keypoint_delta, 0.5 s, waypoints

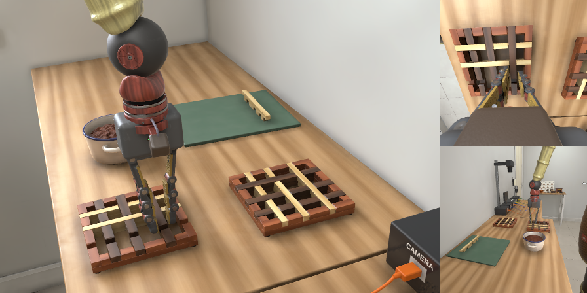R -120 488 685, 1 100 0, 94 -1 35, 20. Base. Camera 524, -2 47 88, 100 5 0

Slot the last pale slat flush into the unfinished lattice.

R502480506 B500500500
